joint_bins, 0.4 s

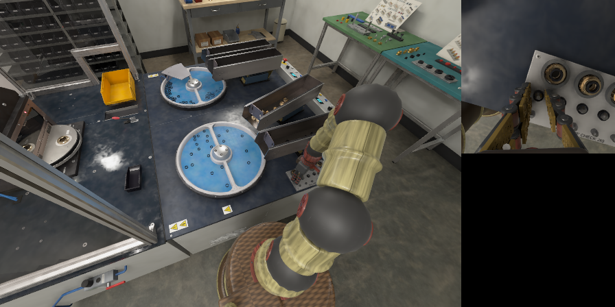R joints 46 14 44 98 0 24 -67, 362 -338 10, -1 1 -100, 36 -93 -1, 22. Torso joints 263. Base. Camera 45 162 903, 55 -19 -81, -33 -94 0

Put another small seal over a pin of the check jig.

121 109 124 142 130 136 135 53 128 128 128 128
